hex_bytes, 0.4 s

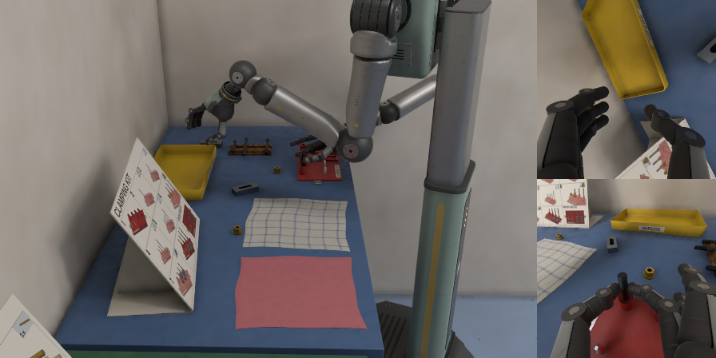R 106 793 1811, -86 41 -29, -33 -1 95, 6, tips 0 -16 144, 23 77 146, 0 8 145, -23 77 146. L -207 645 1672, -55 80 23, 64 58 -50, 50, tips 0 34 145, 23 -33 147, 0 -33 147, -23 -33 147. Base. Camera 1699, -1 43 90, 100 2 0

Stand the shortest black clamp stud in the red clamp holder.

7A17FB82C800800800FFF80080080080080080080080080080080080080080080080080080099E800800800800800800800800800800800800800800800
